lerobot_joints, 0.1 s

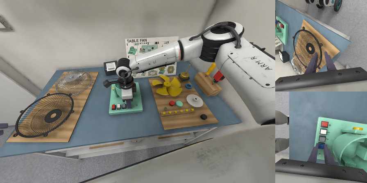R joints 97 17 -112 93 -84 70 -7, 448 -51 61, 0 0 -100, 99 -16 0, 23. L joints 100 81 -119 61 135 -72 -3, 446 549 98, 27 -47 -84, -41 73 -54, 29. Torso joints 390. Base. Head -15 50. Camera 144 -21 535, 62 -17 -76, -27 -96 0
{"right_j1.pos": 97.0, "right_j2.pos": 17.2, "right_j3.pos": -112.3, "right_j4.pos": 93.3, "right_j5.pos": -84.2, "right_j6.pos": 69.6, "right_j7.pos": -7.2, "right_grip.pos": 18, "left_j1.pos": 99.9, "left_j2.pos": 81.2, "left_j3.pos": -119.1, "left_j4.pos": 61.3, "left_j5.pos": 135.4, "left_j6.pos": -72.2, "left_j7.pos": -2.7, "left_grip.pos": 23, "t1.pos": 389.7, "forward.pos": 0.0, "left.pos": 0.0, "turn_left.pos": 0.0, "pan.pos": -15.5, "tilt.pos": 49.8}

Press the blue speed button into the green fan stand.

{"right_j1.pos": 96.4, "right_j2.pos": 17.1, "right_j3.pos": -112.7, "right_j4.pos": 93.1, "right_j5.pos": -84.8, "right_j6.pos": 69.1, "right_j7.pos": -7.1, "right_grip.pos": 8, "left_j1.pos": 99.9, "left_j2.pos": 81.2, "left_j3.pos": -119.1, "left_j4.pos": 61.3, "left_j5.pos": 135.4, "left_j6.pos": -72.2, "left_j7.pos": -2.7, "left_grip.pos": 23, "t1.pos": 389.7, "forward.pos": 0.1, "left.pos": 0.0, "turn_left.pos": 0.0, "pan.pos": -15.4, "tilt.pos": 49.7}
